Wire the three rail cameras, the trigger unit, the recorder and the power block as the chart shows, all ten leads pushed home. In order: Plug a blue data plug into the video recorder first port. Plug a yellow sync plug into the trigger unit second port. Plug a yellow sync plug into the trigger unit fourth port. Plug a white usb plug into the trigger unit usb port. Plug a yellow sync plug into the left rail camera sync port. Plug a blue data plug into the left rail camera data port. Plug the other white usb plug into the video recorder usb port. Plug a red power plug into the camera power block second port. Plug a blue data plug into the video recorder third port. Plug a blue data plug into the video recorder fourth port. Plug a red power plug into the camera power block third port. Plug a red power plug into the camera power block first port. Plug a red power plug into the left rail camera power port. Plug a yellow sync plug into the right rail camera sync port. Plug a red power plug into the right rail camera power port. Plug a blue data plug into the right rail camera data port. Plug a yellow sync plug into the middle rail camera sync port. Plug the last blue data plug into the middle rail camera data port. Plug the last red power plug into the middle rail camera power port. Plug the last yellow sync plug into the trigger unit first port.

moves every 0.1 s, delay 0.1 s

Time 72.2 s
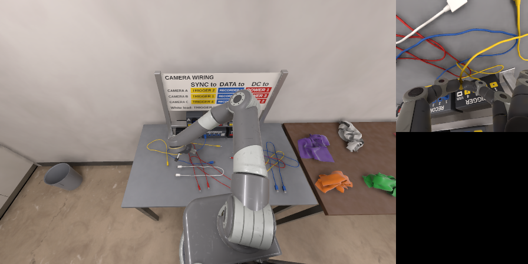C552 R483728396504587549408484535004t500484659i530623658m500511661r470627655e557601362

R520510518504477513500
R514512524502483510500
R507513529501490506500
R501512526500495503500
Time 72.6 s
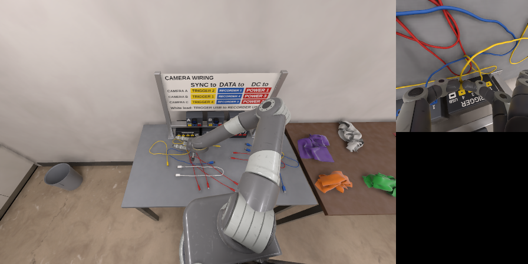C552 R489733405475583550405468506004t500484659i530623658m500511661r470627655e576607356

R499508518
R500503509
hold
R500500501501500501500
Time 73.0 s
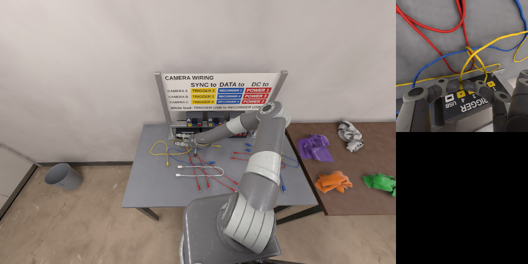C552 R489736411472583549406466503004t500484659i530623658m500511661r470627655e575609356

hold
hold
hold
hold
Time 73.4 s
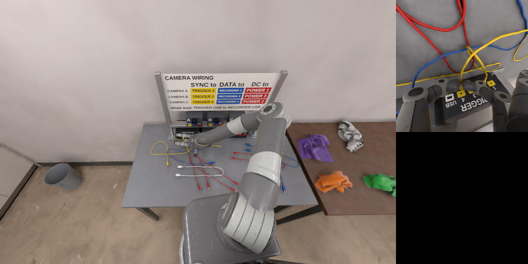C552 R489736411471582550406466503004t500484659i530623658m500511661r470627655e576609356

R500500505
R500500511499501500500
R500500514
R500500513
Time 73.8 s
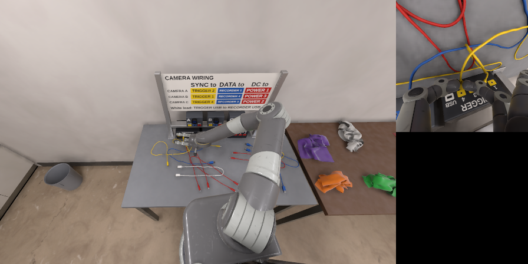C552 R489736414472582549406466504004t500484659i530623658m500511661r470627655e574609357

R501499511500501499500
R500499508
R499500507500500500500
R500500506
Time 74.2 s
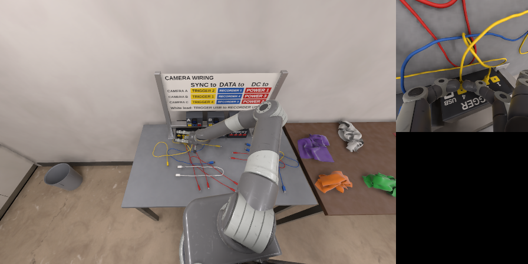C552 R489736419473583549406466504004t500484659i530623658m500511661r470627655e572608358

R501500504
hold
hold
R501500505
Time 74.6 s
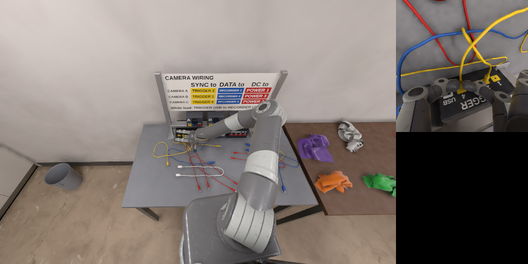C552 R489736420472583549406466504004t500484659i530623658m500511661r470627655e572608358

R501500507
R500500508
R500499508
R501499510
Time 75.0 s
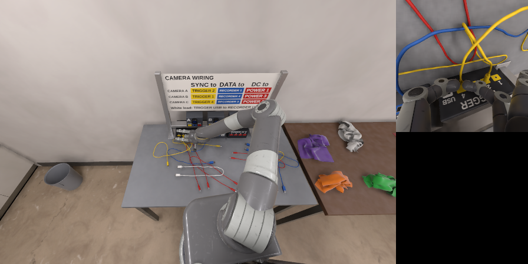C552 R489736422472583549406466504004t500484659i530623658m500510661r470627655e571608359

R501500511
hold
hold
hold
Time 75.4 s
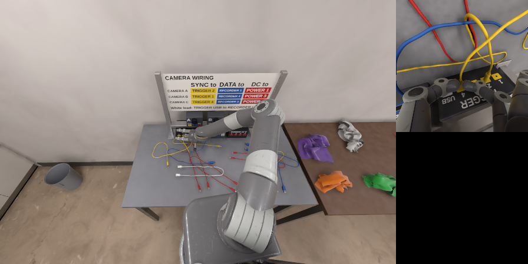C552 R489736423472583549406466504004t500484659i530623658m500510660r470627655e570608359

Rt500518487m500472479
R501500504t500509494i500501499m500485491
R501500500t500499500i500501500m500499500
Rt500498500i500501500m500501500
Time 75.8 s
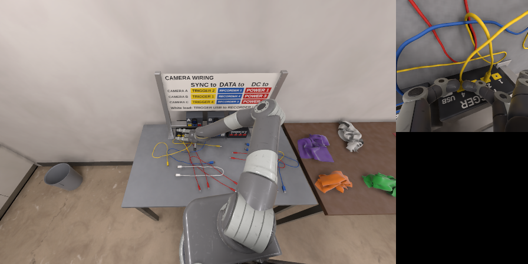C552 R489735422472583549406466504004t500483659i530623659m500510661r470627655e571608358

R501500498t500497500m500503500
R502498492t500495500m500505500
R502493483t500492500m500510500r500499501
R505485473t500490500m500513500
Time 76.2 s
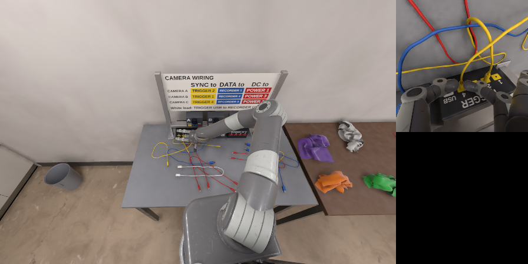C552 R490734418473583549406466504013t500479659i530623658m500515661r470626655e573607357

R506479464500498500500t500493499i500501499
R503477458497492497500t500496499m500506499r500499501
R498479457494485494500
R492485464492480491500i500502498e464444498
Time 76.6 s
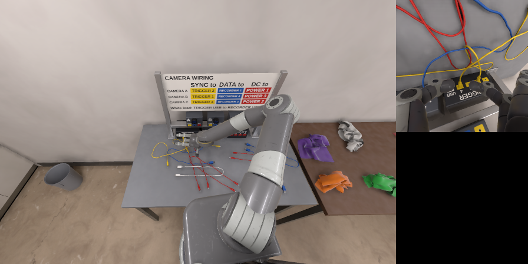C552 R491725401471586543405470494029t500473658i530623659m500525660r470625656e576593353

R489491471491477490500e442442500
R489493478493479491500e439451498
R490494483495484493500e449465496
R492495485496486494500t500501500i500503497e455473495
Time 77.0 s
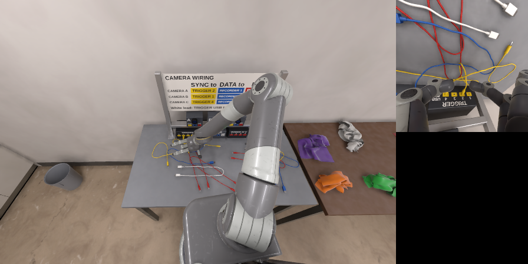C552 R487721390472592526407481468030t500472658i530623659m500525660r470625657e555574352

R493496486496487494500e452475493
R492496485497486494500e447475491
R489494482499484494500e454479489
R489494479500483494500e476487492
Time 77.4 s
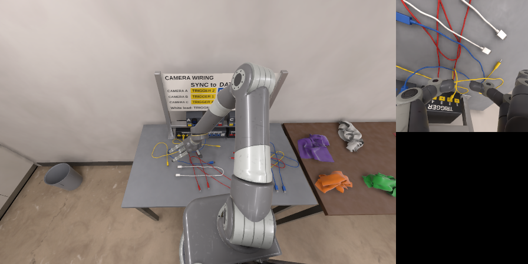C552 R484719383475595517415487448029t500473658i530622659m500525660r470625657e537564348

R489495475500481495500e499496497
R487494471502477497500e505496497
R486493467503474500500e503495496
R486492466504474503500e517499499
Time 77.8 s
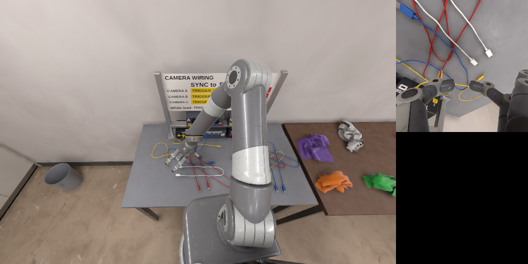C552 R478716370475596511438493422029t500473658i530622659m500525660r470625657e536561346

R487494469504476506500e530508504
R489500472502476508500e530515508
R488507472501474509500e525521511
R489521477501475509500e515530517
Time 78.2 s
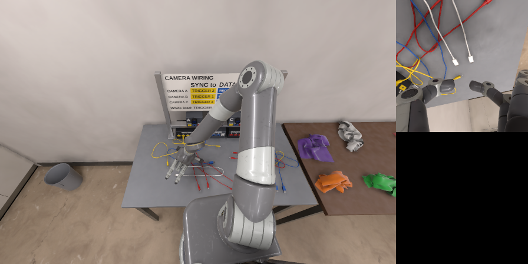C552 R472716357462592504473493404029t500473658i530622659m500525660r470625657e547567349

R493533483500478507500e503537521
R496536491499483504500e496536519
R499533496500489501500e493530515
R500525499500493500500e493521510
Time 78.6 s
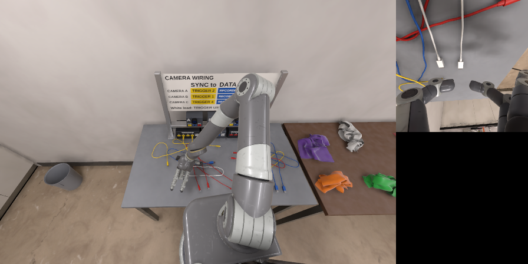C552 R470731351457590492501492400029t500473658i530622659m500525660r470625657e546581357

R500517500500496500500e495515507
R501509501e497507503
hold
R500500500
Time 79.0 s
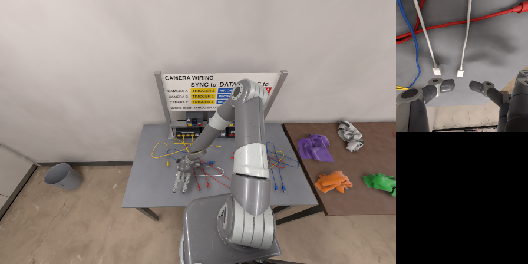C552 R470735351457590491505492400029t500473658i530622659m500525660r470625657e545585359

hold
hold
R500507500500499500500t500502500i500502498m500498500
R500515499500498500500t500504500m500495500
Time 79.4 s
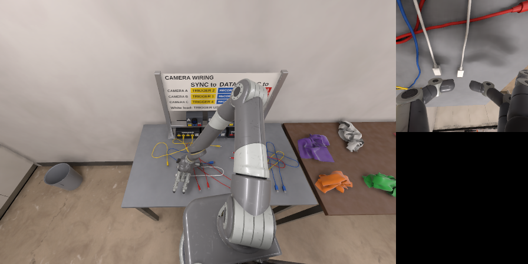C552 R470737352457590491505492400029t500473658i530622659m500525660r470625657e545587360

R500518500t500504500
R500517500500499500500t500504500i500503497m500495500
R500513500t500503500m500495500
R500509500t500503500m500495500
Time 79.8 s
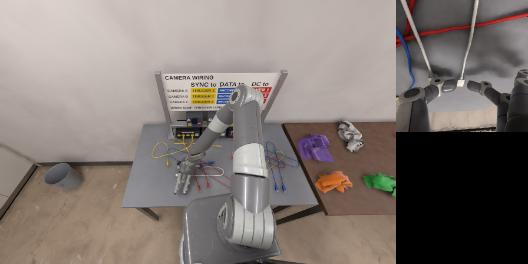C552 R469744351457590489507492401019t500477658i530621660m500519660r470625657e545594362

R500505500t500503500m500495500
Rt500503500m500495500
R500500500t500504500m500495500
Rt500499500m500499500
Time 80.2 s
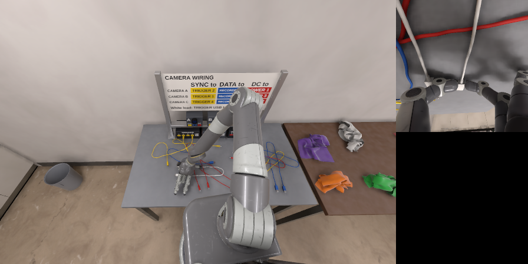C552 R469745351457590490507492401012t500480658i530621660m500515660r470625657e546596362

Rt500505497i500502498m500489494r500496503
Rt500512492i500498501m500479486r500493506
Rt500518488i500495504m500473480r500493506
Ri500493505m500475482r500492506
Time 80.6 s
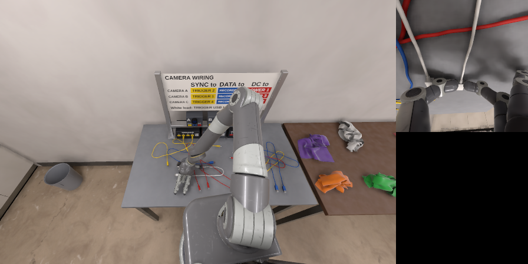C552 R469745351457590490507492401009t500481658i530617663m500513659r470620661e545596362

Rt500519489i500493505m500473482r500492506
Ri500493505r500492506
Rr500492505
Rt500519488i500506496m500472481r500509493
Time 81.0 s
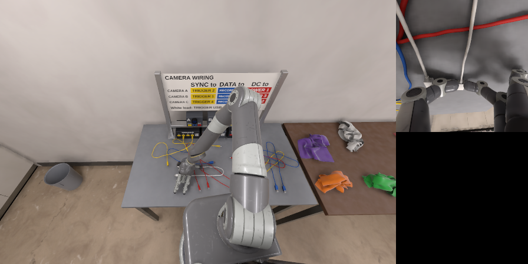C552 R470745351457590488507490401009t500481658i530613666m500513660r470611668e544595363

Ri500511491r500515488
Ri500512490
Ri500512489
Ri500503498r500503497
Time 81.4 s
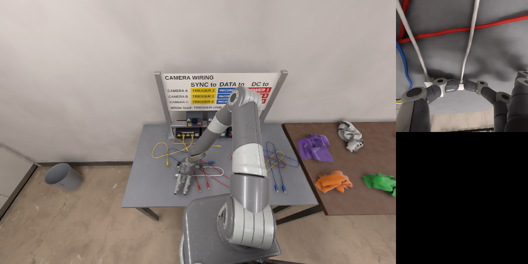C552 R469745351457590489507491401009t500482658i530624658m500513660r470625657e545595363

Ri500498502
Ri500496504
hold
hold
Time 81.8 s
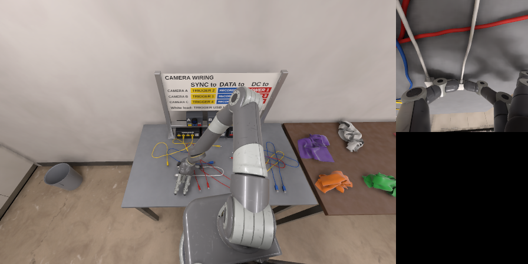C552 R469745351457590490507492401009t500482658i530621660m500513660r470626656e545595363

hold
R500491501500502500500
R500479501500504500500
R501464500500507501500
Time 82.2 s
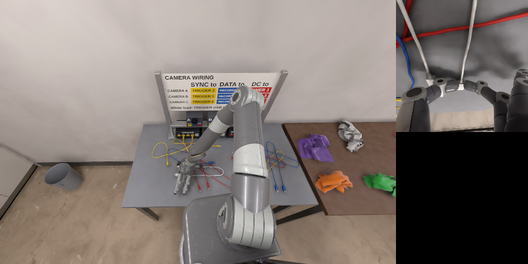C552 R470740351457590491504492400009t500482658i530619662m500513660r470626656e547592361

R502454502500510501500
R508452510500517500500
R512456518500524499500
R517472526500529500500
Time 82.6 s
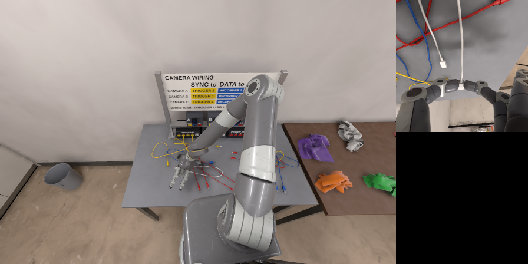C552 R473720356456590503478492403009t500482658i530619662m500513660r470626655e559577353

R521490532500531500500e548517491
R522504537500531500500
R522512539500532500500
R523515538500532500500
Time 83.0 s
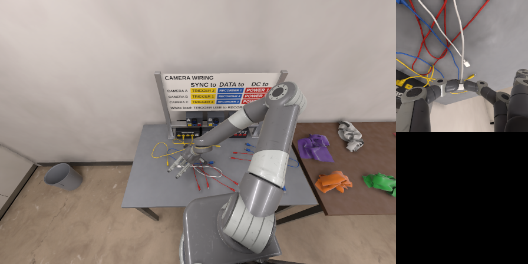C552 R482720372463590522435492424009t500482658i530619662m500513660r470626655e577587350

R523515538500532500500
R523516538500532500500
R522517540500531499500
R520518541500529499500
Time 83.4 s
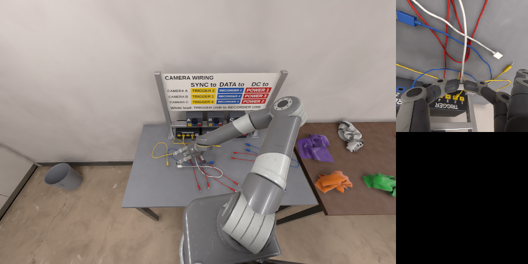C552 R493727389477591536407491463009t500482658i530619662m500513660r470626655e583601351

R517518542501526499500
R511517538501518500500e492523508
R505515533500510500500e492519507
R501512525
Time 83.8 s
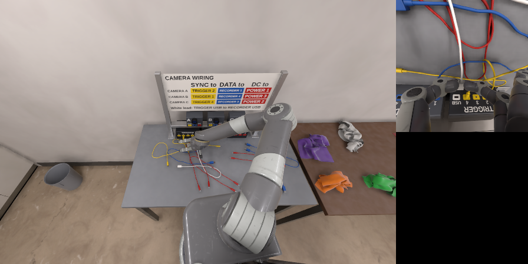C552 R498735406489591540401491491009t500482658i530619662m500513660r470626655e580611354

R500508517501501499500
R500504508
R500501502
hold
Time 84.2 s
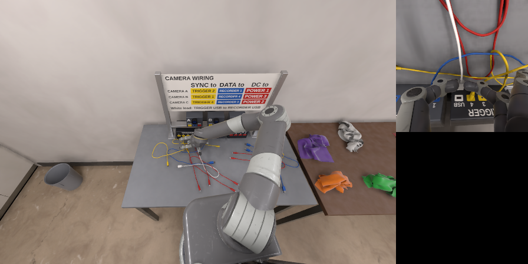C552 R498737411490591541401492492009t500482658i530619662m500513660r470626655e578613356

hold
hold
hold
hold
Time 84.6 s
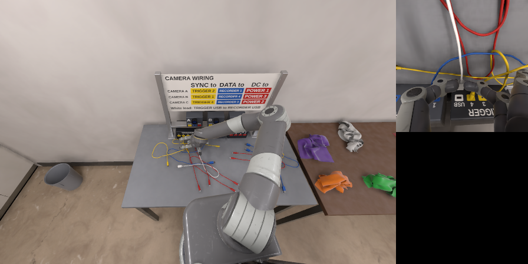C552 R498737411490591541401492492009t500482658i530619662m500513660r470626655e578613356

hold
hold
hold
hold
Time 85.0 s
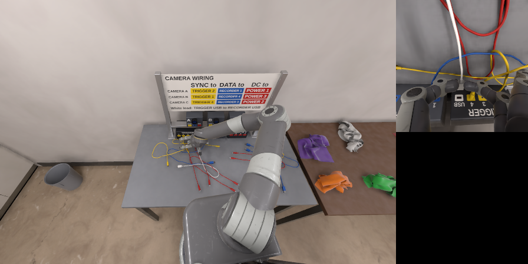C552 R498737411490591541401492492009t500482658i530619662m500513660r470626655e578613356

hold
R500497507499500501500
R500495514498499502500
R500496515
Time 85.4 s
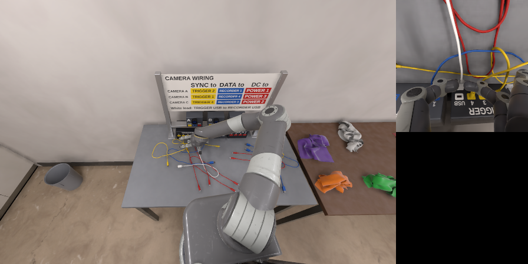C552 R498736414488591540401491492009t500482658i530619662m500513660r470626655e578612356

R500497514
R499498512
R500499510500500501500
R500500508500499501500
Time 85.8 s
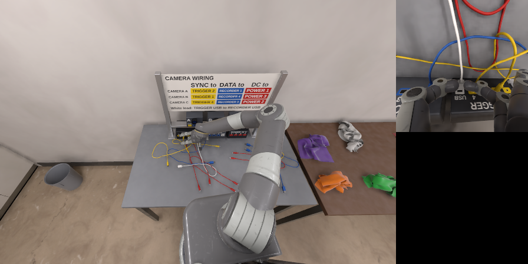C552 R498735419487591539401490492009t500482658i530619662m500513660r470626655e577612356

R500500508500498500500
hold
hold
hold
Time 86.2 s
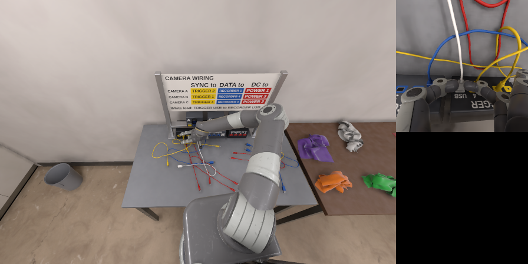C552 R498735421487591539401490490009t500482658i530619662m500513660r470626655e576612357

R500500505e500503500
R500500507e500503500
R500500509500499500500e498501501
R500500510e498501501
R500500508
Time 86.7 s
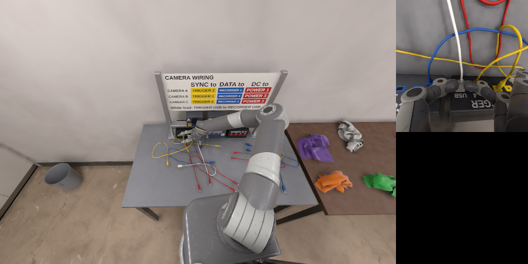C552 R498735423487591538401490489009t500482658i530619662m500513660r470626655e576612357

hold
hold
R500500503t500514491i500501499m500478486
R500500500t500505497m500492496
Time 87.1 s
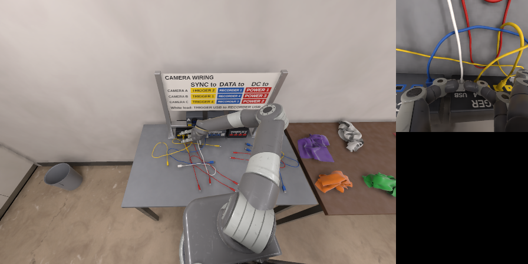C552 R498735423487591539401490489009t500482658i530619662m500513660r470626655e576612357

Rt500499500i500501500m500501500
R501499499t500498500i500501499m500502500
R501496492t500496500m500504500
R501492481t500495500m500504500
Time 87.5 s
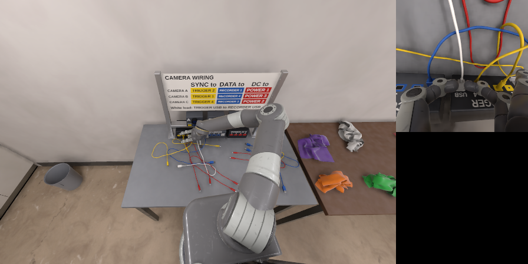C552 R498734421486591539401490489012t500480658i530619662m500515660r470626655e577611356

R504483470t500493500i500503498m500509500r500499501e514484491
R510477464t500495500i500504496m500507500e521480486
R526480475502499501500t500497500i500504496
R542487491503498502500i500503497
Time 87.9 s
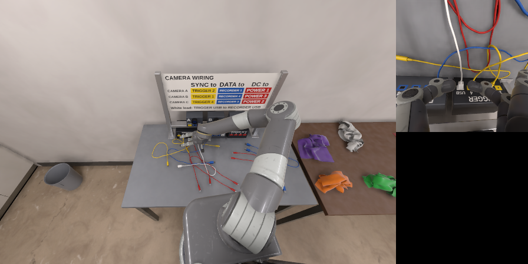C552 R504726408486590540401490488025t500475658i530620661m500523660r470625656e586603350

R552495505503497502500i500503497
R555501515504497502500i500503497
R552504518504498503500i500503497e530503474
R547507517503498503500i500503497e525507478
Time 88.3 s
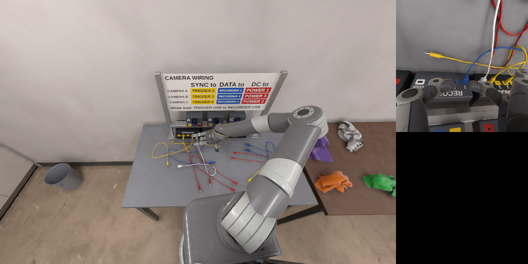C552 R527725413481587545402487483026t500474658i530618663m500523660r470625656e601601337

R535516512502499502500i500503497e515514488
R521524507502499501500
R509523503
R503516501i500506495
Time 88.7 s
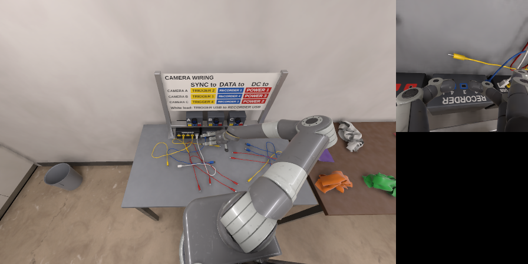C552 R538734417478586546403485481027t500474658i530615665m500523660r470625656e606608334

R501509500i500506495
hold
Ri500505496
Ri500505496
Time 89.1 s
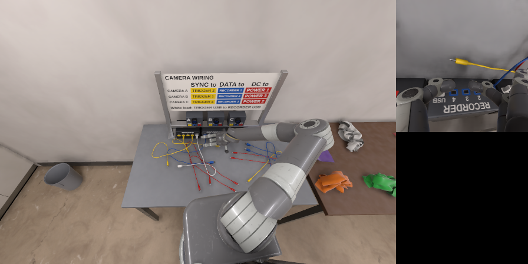C552 R538736417478586547403486481026t500474658i530618663m500523660r470625656e606610334

Ri500505496
Ri500505496
hold
hold
R499508500500499500500t500505500m500495500
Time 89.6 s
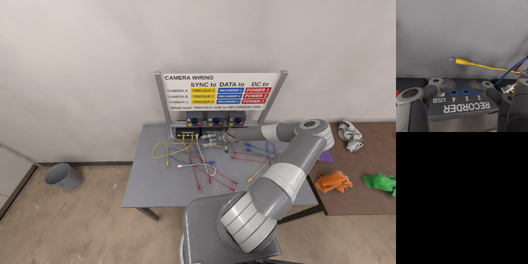C552 R538736417478586547403486481026t500474658i530623658m500523660r470625656e606610334

R498517500
R499519500t500505500m500495500
R500517499t500504500m500496500
R499512493t500499500m500499500
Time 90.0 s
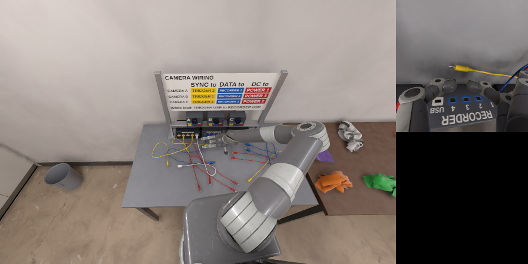C552 R538743417478586546403486480017t500478658i530623659m500519660r470625656e606617335

R499508486t500503498i500500499m500492496r500497503
R498503481t500502500i500502498m500499500r500500501
R497502476500500499500t500504499i500501499m500493497r500497503
R496501475t500507497i500498501m500489495r500493506
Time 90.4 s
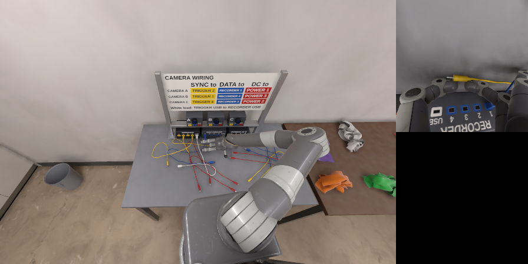C552 R537745410478586547403486480010t500481657i530621661m500514659r470625657e609620331

R495501475t500499501i500505496m500503501r500500499
R494501476t500498502i500505496m500506503r500505496
R493500477
R492499477r500505496
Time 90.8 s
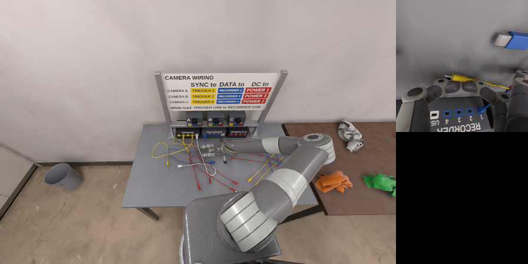C552 R534745400479586547403487480009t500483657i530622659m500514659r470621660e613623326

R492497479r500502498
R496488489t500498501
R499479500t500499500
R500479504r500503498
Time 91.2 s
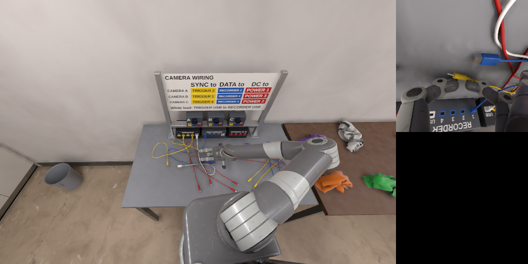C552 R532742393479586547403487481012t500481658i530624657m500516660r470623659e615620323

R500484504
R500490502r500502498
hold
hold
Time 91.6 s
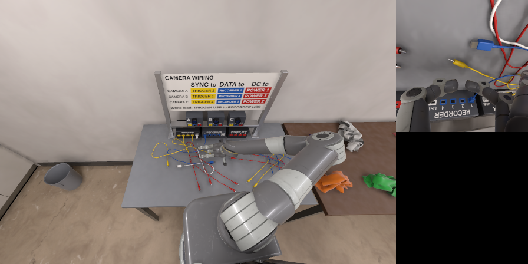C552 R532735394479586547403487480013t500481658i530625657m500516660r470625657e615615324

hold
R509501500t500494500m500507500
R518502501
R523502501t500494500
